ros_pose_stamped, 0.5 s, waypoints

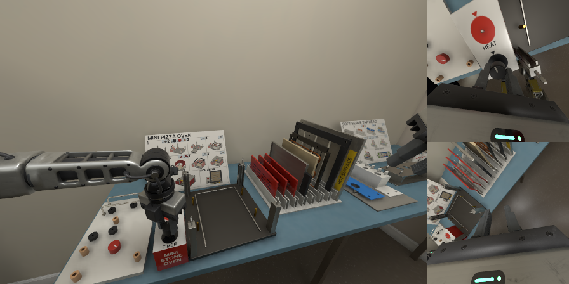R 396 -380 1219, 45 0 -90, -38 -91 -19, 30. L 404 146 991, 0 0 -100, -32 -95 0, 33. Base. Head 2 23. Camera 132 4 1375, 92 4 -40, 4 -100 0
right_pose: {position: {x: 0.3964, y: -0.3795, z: 1.2189}, orientation: {x: -0.951, y: 0.209, z: -0.223, w: 0.050}}
right_gripper: {position: 0.0298}
left_pose: {position: {x: 0.4036, y: 0.1462, z: 0.9906}, orientation: {x: 0.986, y: -0.164, z: 0.002, w: 0.001}}
left_gripper: {position: 0.0326}
base: {forward: 0.0000, left: 0.0000, turn_left: 0.000}
head: {pan: 0.043, tilt: 0.409}

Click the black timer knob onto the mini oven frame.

left_pose: {position: {x: 0.4055, y: 0.1464, z: 0.9804}, orientation: {x: 0.987, y: -0.160, z: 0.003, w: 0.005}}
left_gripper: {position: 0.0227}
